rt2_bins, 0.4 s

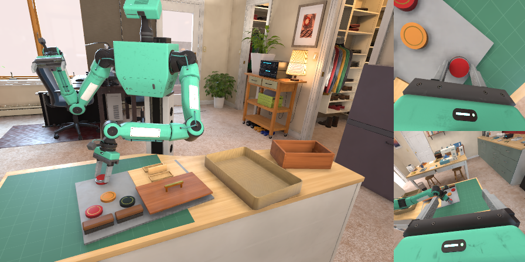R 412 -349 1153, 78 57 -27, 57 -82 -8, 110. L 622 31 750, 30 -12 -94, -36 -93 0, 53. Base. Camera 1338 579 1293, -91 -19 -36, -22 97 5

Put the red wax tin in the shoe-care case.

0 128 128 128 128 128 128 0 118 148 147 128 127 143 158 128 128 128
